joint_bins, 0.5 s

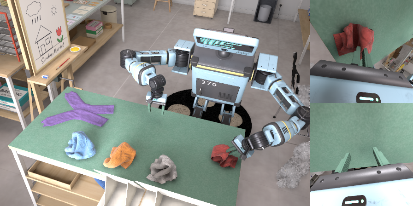R joints 122 67 -90 126 -86 92 -126, 405 -298 931, -1 1 -100, 9 -100 -1, 67. L joints 102 45 -79 91 111 -75 21, 512 153 872, -19 -54 -82, -29 -77 57, 8. Torso joints 387. Base. Camera 1631 71 2019, -75 -23 -63, -32 95 4

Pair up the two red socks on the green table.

128 128 128 128 128 128 128 154 115 125 133 109 141 125 99 18 128 128 128 128
